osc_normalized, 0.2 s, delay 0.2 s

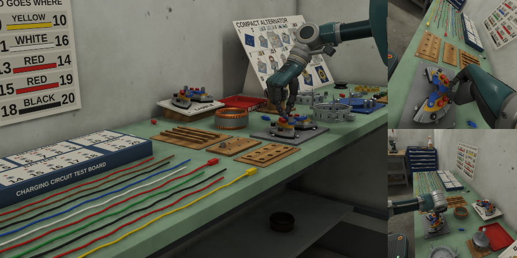R 509 -304 58, -1 -1 -100, 35 94 -1, 1, tips 14 34 124, 16 57 126, 7 44 66, -10 40 58, -21 40 53. Base. Camera -178 815 368, 66 -71 -27, -74 -67 -4

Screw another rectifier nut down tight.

[-0.003, 0.000, -0.003, 0.005, 0.003, -0.418, 1.00, 0.000, 0.000, 0.000, 0.001, 0.006, 0.003, 0.000, 0.004, -0.010, 0.001, 0.005, -0.006, -0.003, 0.006, -0.005, 0.000, 0.000, 0.000]
